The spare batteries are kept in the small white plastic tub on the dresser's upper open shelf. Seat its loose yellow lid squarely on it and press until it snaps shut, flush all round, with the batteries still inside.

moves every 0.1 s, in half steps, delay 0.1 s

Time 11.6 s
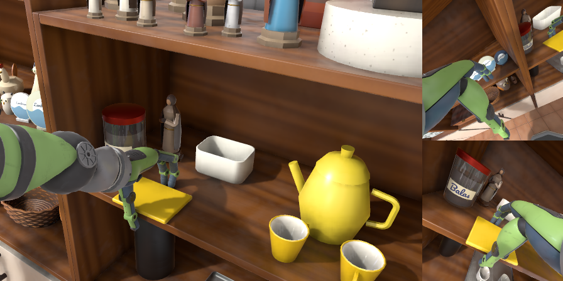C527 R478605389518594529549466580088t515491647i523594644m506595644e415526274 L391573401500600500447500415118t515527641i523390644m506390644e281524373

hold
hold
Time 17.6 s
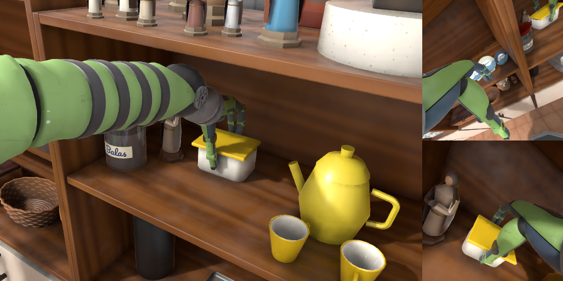C527 R512590418520594528546466582081t516498647i523593644m506594643e439535301 L391573401500600500447500415118t515527641i523390644m506390644e280524372

R498504499
R497504498t500509499i500494500m500496500
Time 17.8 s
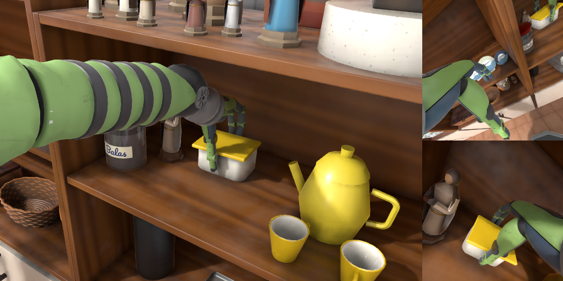C527 R513591418520594527546466582091t515489646i523594644m506595643e439535302 L391573401500600500447500415118t515527641i523390644m506390644e280524372

R497504498t501517503i500492500m500494500
R498506499
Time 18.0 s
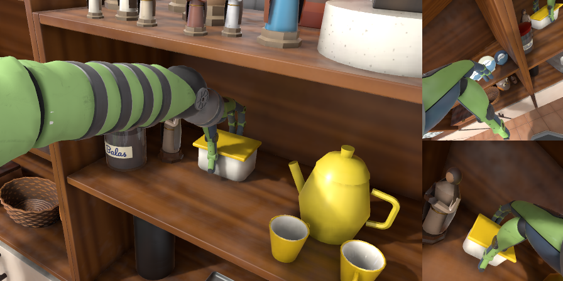C527 R512591418520594527546466582098t515486643i523598643m506599643e439535302 L391573401500600500447500415118t515527641i523390644m506390644e280524372

R498498499i499489500m500491499
Rt499503499i499491500m500493499
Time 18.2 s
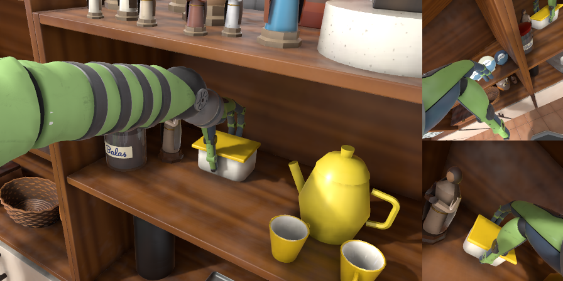C527 R512592418520594527546466582081t516498647i523594643m506595643e439535302 L391573401500600500447500415118t515527641i523390644m506390644e280524372

hold
Rt500508499i500493500m500496500
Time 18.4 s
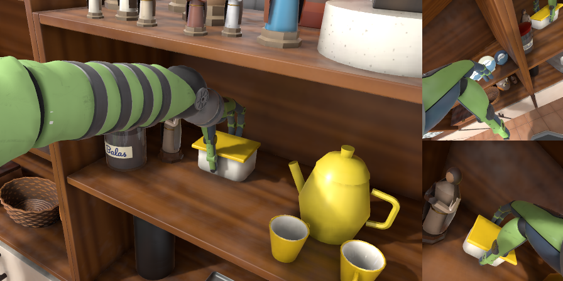C527 R512591418520594527546466582091t514489646i523594643m506595643e439535302 L391573401500600500447500415118t515527641i523390644m506390644e280524372

Rt502517503i500492500m500495500
hold
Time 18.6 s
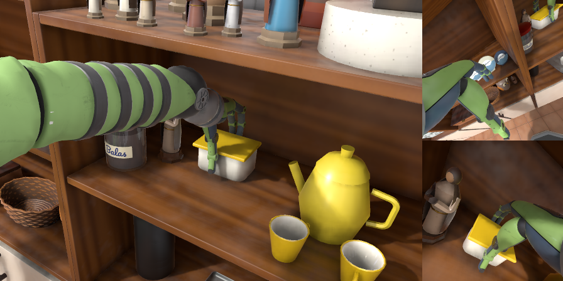C527 R512591418520594527546466582099t514485642i523598643m506599643e439535302 L391573401500600500447500415118t515527641i523390644m506390644e280524372

R498496499
R498494499t500512501i499488500m499491499
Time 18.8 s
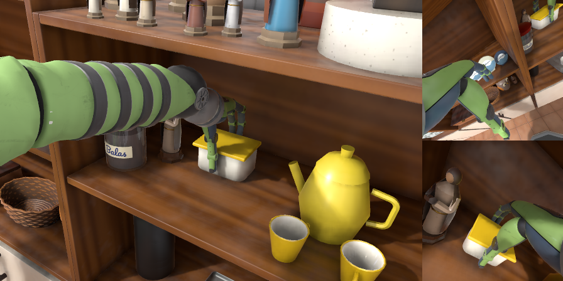C527 R512591418520594527546466582087t516494648i523596643m507597643e439535302 L391573401500600500447500415118t515527641i523390644m506390644e280524372

R498490499t499504499m500493499
R498490499t499502499
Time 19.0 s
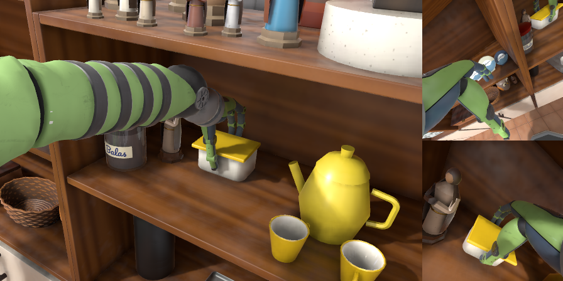C527 R512591418520594527546466582080t515497647i523592643m506593643e439535302 L391573401500600500447500415118t515527641i523390644m506390644e280524372

R499490502500502500500t500508499i500494500m500496499
R500494504500504500500t502517503i500492501m500494500
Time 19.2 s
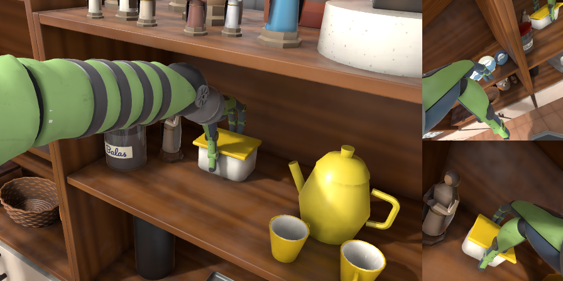C527 R513590418520594527546466582098t514485643i523597643m506598643e439535302 L391573401500600500447500415118t515527641i523390644m506390644e280524372

R502498508501504498500
R501500507i499489500m500492499
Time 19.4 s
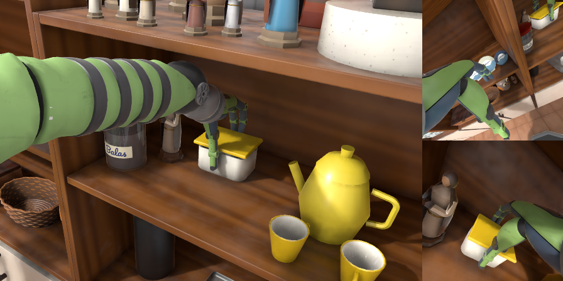C527 R513590418520594527547466581088t515494647i523595644m506596643e439535302 L391573401500600500447500415118t515527641i523390644m506390644e280524372

R502502501500502500500t500504499m500494499
R498502499499502502500
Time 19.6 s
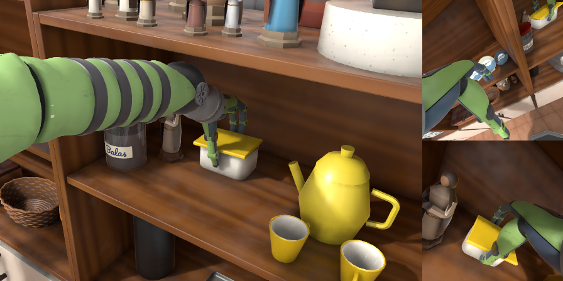C527 R513590419521594527548466581080t516498647i523592644m506593643e439536303 L391573401500600500447500415118t515527641i523390644m506390644e280524372

R498504499t500508499i500494500
R497504501t501517503i500491501m500494500
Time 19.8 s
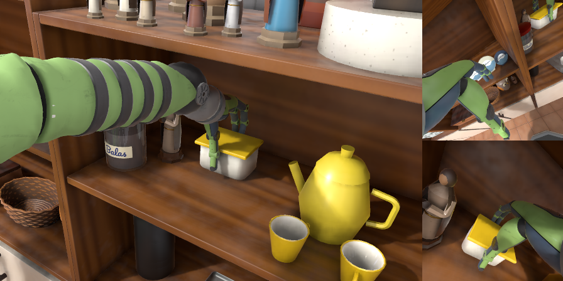C527 R514591419521594527548467581098t515485643i523597643m506598643e439536303 L391573401500600500447500415118t515527641i523390644m506390644e280524372

R498506499
R497506498
